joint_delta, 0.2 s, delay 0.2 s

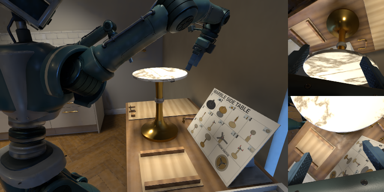R joints -37 133 22 61 -26 92 -98, 489 -418 431, -1 41 -91, 100 1 -1, 100. L joints 92 13 -62 79 96 -95 -23, 487 -35 429, 0 -42 -91, 100 -1 1, 100. Torso joints 400. Base. Camera -228 -621 559, 79 51 -35, 53 -84 -4

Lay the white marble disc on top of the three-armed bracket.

done
